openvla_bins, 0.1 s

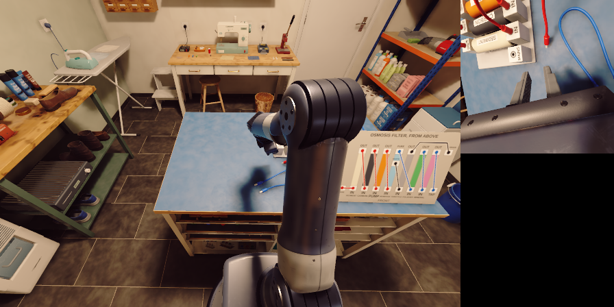R 192 -22 789, 41 34 84, 15 89 -44, 25. Base. Camera 692, 0 -68 -74

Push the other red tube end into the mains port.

137 136 136 130 123 137 57 128 128 128
